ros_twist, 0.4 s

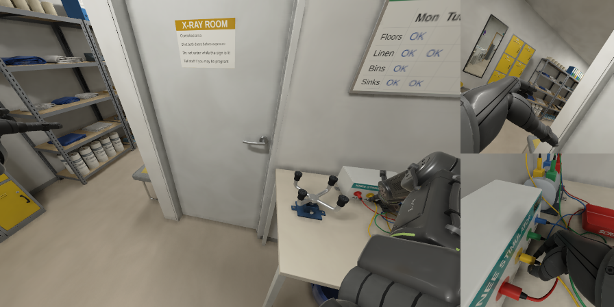R 237 -836 45, 54 -17 -82, -65 -71 -28, 6, tips 12 27 104, 13 54 105, 6 37 53, -8 36 47, -18 35 43. L 578 174 494, 86 -48 -18, -51 -83 -23, 81, tips 13 10 103, 18 -89 104, 3 -89 105, -11 -90 102, -24 -88 86. Base. Head -28 33. Camera 131 -44 605, 74 -39 -55, -47 -88 0

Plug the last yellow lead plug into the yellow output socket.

right_twist: {linear: {x: -0.007, y: 0.006, z: -0.001}, angular: {x: 0.00, y: 0.05, z: 0.04}}
right_gripper: {position: 0.006}
right_thumb: {thumb_x: 0.000, thumb_y: -0.004, thumb_z: 0.000}
right_index: {index_x: 0.000, index_y: -0.003, index_z: 0.000}
right_middle: {middle_x: -0.001, middle_y: -0.003, middle_z: 0.018}
right_ring: {ring_x: 0.001, ring_y: -0.002, ring_z: 0.015}
right_little: {little_x: -0.001, little_y: -0.003, little_z: 0.012}
left_twist: {linear: {x: 0.000, y: 0.000, z: 0.000}, angular: {x: 0.00, y: 0.00, z: 0.00}}
left_gripper: {position: 0.081}
left_thumb: {thumb_x: 0.000, thumb_y: 0.000, thumb_z: 0.000}
left_index: {index_x: 0.000, index_y: 0.000, index_z: 0.000}
left_middle: {middle_x: 0.000, middle_y: 0.000, middle_z: 0.000}
left_ring: {ring_x: 0.000, ring_y: 0.000, ring_z: 0.000}
left_little: {little_x: 0.000, little_y: 0.000, little_z: 0.000}
cmd_vel: {linear: {x: 0.000, y: 0.000}, angular: {z: 0.000}}
head: {pan: 0.00, tilt: 0.00}
